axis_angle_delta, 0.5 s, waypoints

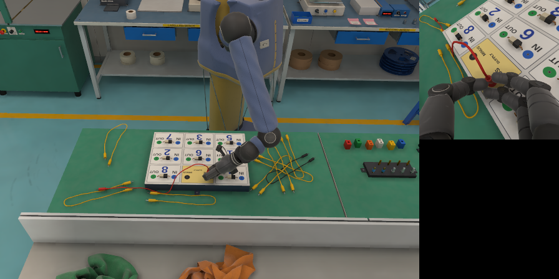R 495 -847 70, -57 -25 -78, -10 97 -24, 0, tips 0 -13 160, 15 13 161, -15 0 155. Base. Camera 1166 -1550 1194, -50 53 -68, 71 70 2

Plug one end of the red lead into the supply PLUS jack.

position: -0.1 -0.1 -1.4; rotation: 0.43 -0.89 0.12 3.8; gripper: 0.0; thumb: 0.0 2.1 -1.4; index: 0.0 -2.3 -1.4; middle: 0.0 -0.7 -0.4
base: 0.0 0.0 0.0
